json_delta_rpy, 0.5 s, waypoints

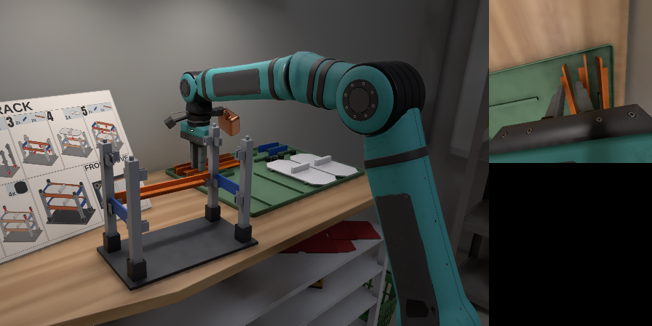R 757 -362 39, 0 0 -100, 91 -42 0, 23. Camera 220 653 446, 34 -88 -33, -93 -38 4

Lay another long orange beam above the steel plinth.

{"arm": {"position": {"x": -0.6, "y": 0.3, "z": -6.4}, "grip": 0.00}}
